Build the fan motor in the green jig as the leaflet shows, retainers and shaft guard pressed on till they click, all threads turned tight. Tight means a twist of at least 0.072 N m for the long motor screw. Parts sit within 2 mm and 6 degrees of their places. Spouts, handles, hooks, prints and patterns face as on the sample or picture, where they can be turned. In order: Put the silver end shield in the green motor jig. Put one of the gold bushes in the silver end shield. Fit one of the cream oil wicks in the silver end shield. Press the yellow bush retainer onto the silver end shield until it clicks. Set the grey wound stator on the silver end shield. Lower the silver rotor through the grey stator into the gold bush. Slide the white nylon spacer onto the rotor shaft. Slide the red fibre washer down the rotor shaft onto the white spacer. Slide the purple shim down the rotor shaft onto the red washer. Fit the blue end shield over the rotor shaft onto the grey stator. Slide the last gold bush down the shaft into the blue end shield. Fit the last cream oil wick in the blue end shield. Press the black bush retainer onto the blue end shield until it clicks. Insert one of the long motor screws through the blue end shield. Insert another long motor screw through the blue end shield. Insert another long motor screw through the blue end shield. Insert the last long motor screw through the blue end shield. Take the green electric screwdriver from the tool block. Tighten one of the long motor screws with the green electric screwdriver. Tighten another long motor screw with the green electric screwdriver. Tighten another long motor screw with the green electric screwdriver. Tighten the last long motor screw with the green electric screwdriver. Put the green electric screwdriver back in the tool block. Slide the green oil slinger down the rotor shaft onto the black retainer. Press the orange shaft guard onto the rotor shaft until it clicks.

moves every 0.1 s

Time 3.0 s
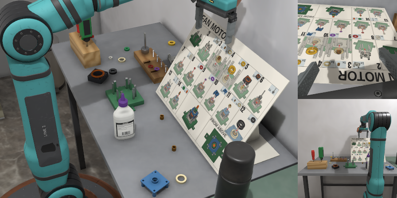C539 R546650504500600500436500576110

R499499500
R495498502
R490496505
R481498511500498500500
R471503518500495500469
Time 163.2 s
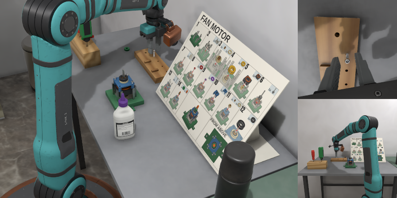C539 R503714584500600500578500563020

hold
hold
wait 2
R500492499
R500485499
R500478499
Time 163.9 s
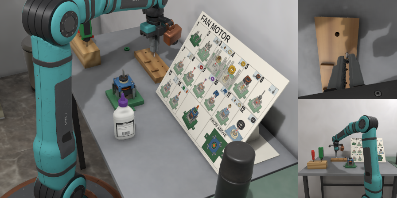C539 R503712585500600500578500563008

R499475497
R496472489500501500500
R492468480500503500500
R486464467500508500500
R482463458500513500500
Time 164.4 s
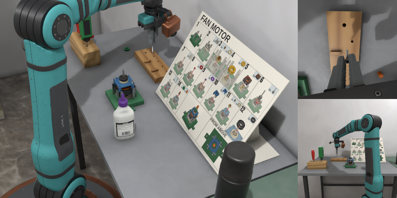C539 R500700579500600500580500560008

R480464452500516500500
R479466449500516500500
R479469448500517500500
R478470447500517500500
R477472446499517500500
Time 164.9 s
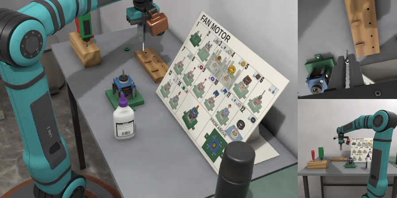C539 R492686559500600501592499540008

R477474446499516501500
R477477445499517501500
R476479444500517500500
R475483443500517500500
R475490442500517500500
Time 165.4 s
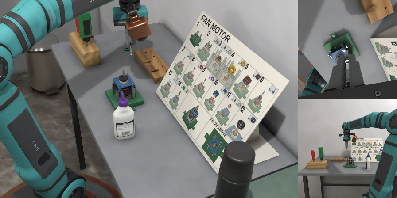C539 R482676535500600500599500515008

R477501445499516500500
R479512451499515500500
R485524464499512500500
R490532478500508500500
R495531489500505500500
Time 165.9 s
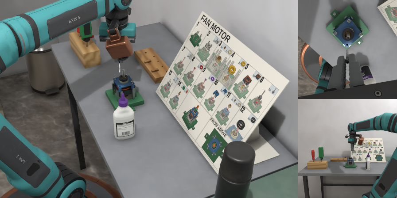C539 R473680514500600500600500493008

R498524496
R499513499
hold
hold
hold
R500500499
